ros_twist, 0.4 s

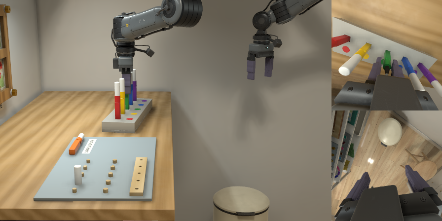R 80 -250 139, 0 0 -100, -17 -99 0, 94. L 378 182 108, -1 0 -100, 69 -72 0, 29. Base. Camera -761 1309 437, 63 -74 -25, -76 -65 0

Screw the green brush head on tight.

right_twist: {linear: {x: 0.000, y: 0.000, z: 0.000}, angular: {x: 0.00, y: 0.00, z: 0.00}}
right_gripper: {position: 0.094}
left_twist: {linear: {x: 0.000, y: 0.000, z: 0.000}, angular: {x: 0.01, y: 0.00, z: 1.97}}
left_gripper: {position: 0.029}
cmd_vel: {linear: {x: 0.000, y: 0.000}, angular: {z: 0.000}}
